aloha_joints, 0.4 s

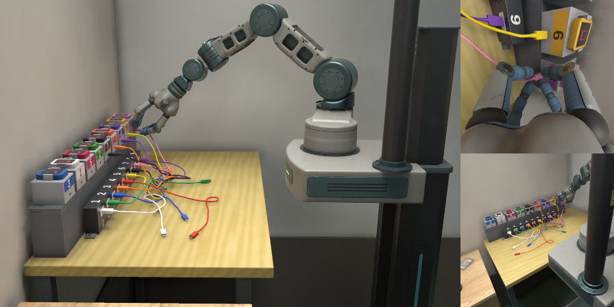R joints 102 -81 44 86 -15 7 31, 635 -298 130, 70 1 -71, 52 -70 50, 27, tips 0 -23 157, 23 0 158, 0 22 158, -22 0 157. Torso joints 595. Base. Camera 267 1257 479, 5 -96 -27, -100 -5 0
[1.780, -1.418, 0.762, 1.509, -0.268, 0.121, 0.541, 0.17, 0.000, -0.023, 0.157, 0.023, 0.000, 0.158, 0.000, 0.022, 0.158, -0.022, 0.000, 0.157, 0.595, 0.000, 0.000, 0.000]

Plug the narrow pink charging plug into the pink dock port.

[1.786, -1.434, 0.751, 1.528, -0.249, 0.109, 0.558, 0.07, 0.000, -0.015, 0.157, 0.018, 0.000, 0.158, 0.000, 0.016, 0.158, -0.017, 0.000, 0.157, 0.595, 0.000, 0.000, 0.000]
